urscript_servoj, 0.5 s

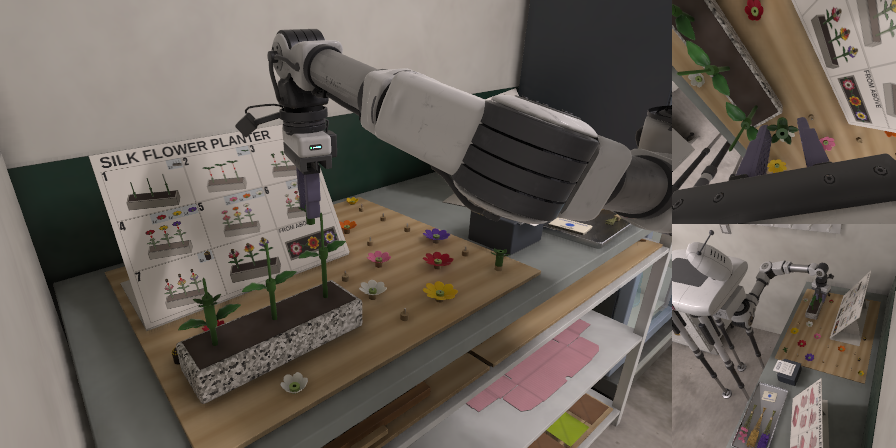R joints -90 106 78 94 73 100 101, 627 336 195, 1 0 -100, 95 -30 1, 34. Torso joints 615. Base. Camera 73 671 443, 75 -52 -40, -58 -81 -4
servoj([-1.5776, 1.8538, 1.3608, 1.6361, 1.2675, 1.7467, 1.7558])
rq_move(177)
set_torso([0.615])
set_base([0.000, 0.000, 0.0000])

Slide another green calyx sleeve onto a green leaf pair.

servoj([-1.6732, 1.8650, 1.3377, 1.4500, 1.2967, 1.8243, 2.0244])
rq_move(182)
set_base([0.000, 0.000, 0.0001])
